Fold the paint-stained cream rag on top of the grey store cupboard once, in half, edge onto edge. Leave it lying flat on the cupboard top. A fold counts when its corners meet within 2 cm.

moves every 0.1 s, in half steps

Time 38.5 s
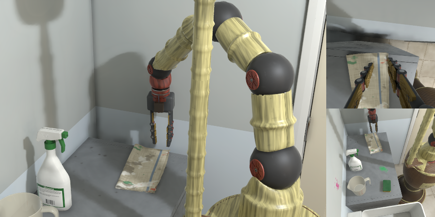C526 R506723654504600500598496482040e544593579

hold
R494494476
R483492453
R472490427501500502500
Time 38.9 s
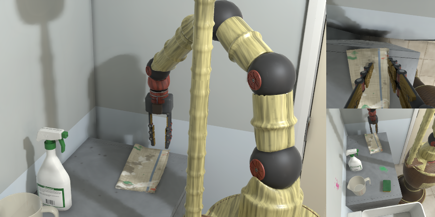C526 R503723649504600500598496482040e544591576

R466488412
R464492404499500503500
R462498403499500503500
R463506405497500504500
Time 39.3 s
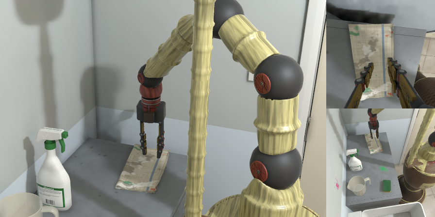C526 R496722630502600501598498482040e543586566

R463510406
R468518415497500504500
R473524429
R482528451499500503500
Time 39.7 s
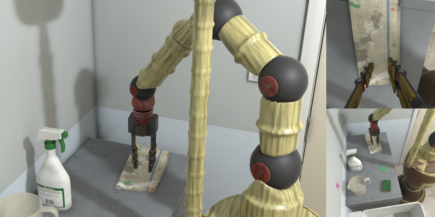C526 R490727615501600500598499482040e541585559

R492530471
R496528488
R502524495
R501516497
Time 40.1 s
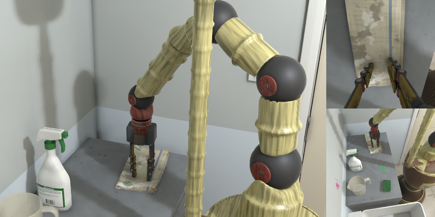C526 R489733613500600500598500482040e539587560

R501510497
R501504493
R502500490
R499498485
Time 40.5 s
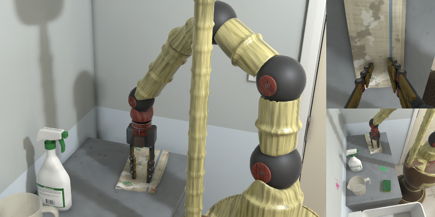C526 R489734612500600500598500482040e538588560

R497498481
R497498481
R498496483
R501488488
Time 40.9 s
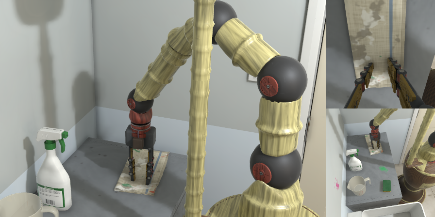C526 R488734609500600500598500482040e538587559

R502482495
R502482499
hold
hold
hold
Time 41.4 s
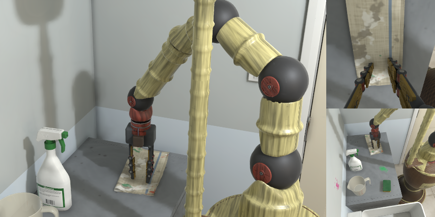C526 R488732609500600500598500482040e539586558

hold
R501478497500500500503
R504456500500500500515
R507430505
R514414513500498500530
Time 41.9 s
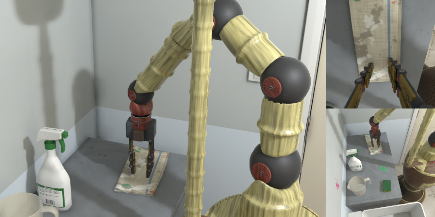C526 R489725609500600500598500482042e542583555

R520400526
R528396537502500499533
R536400549
R542406557
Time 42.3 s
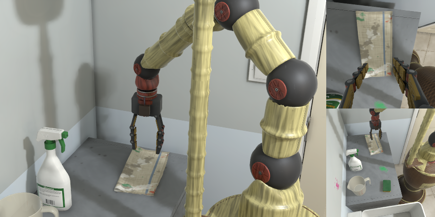C526 R494705616500600501598501482073e550576551

R547412566
R549418569
R544434560
R538450548
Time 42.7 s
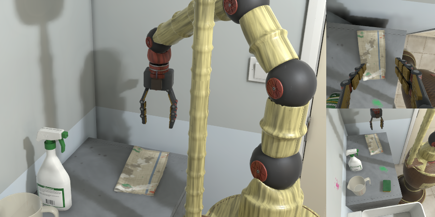C526 R503690630500600500598500482081e555572552

R522472525
R509486509
hold
hold
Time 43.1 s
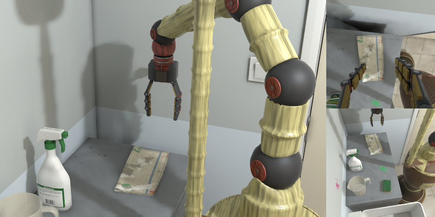C526 R505686633500600500598500482081e556572553

hold
R501498497
hold
R501498497
